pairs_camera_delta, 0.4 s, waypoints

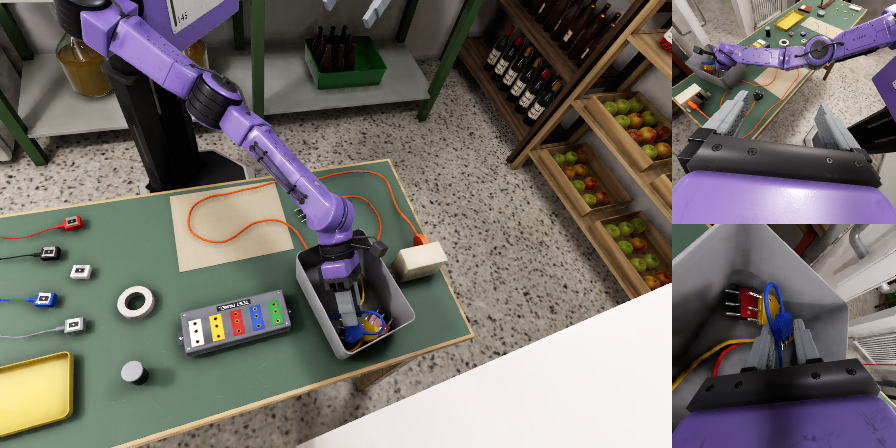R 33 183 771, 21 97 15, -30 21 -93, 30. L 26 -442 795, -57 82 2, -77 -54 35, 94. Camera 792, 16 -52 -84

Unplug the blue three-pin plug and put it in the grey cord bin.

R: position x=+12 y=-39 z=-32 rotation rx=+2.3 ry=+2.7 rz=-0.9 | L: position x=+0 y=+0 z=+0
